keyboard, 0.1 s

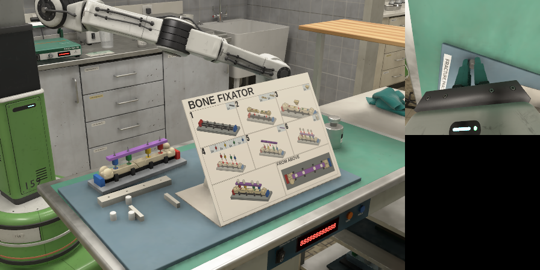R 204 570 1406, 0 100 0, 91 0 -41, 14. Base. Camera 599, 0 38 93, 100 0 0

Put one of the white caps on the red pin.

> a1 r10 x14
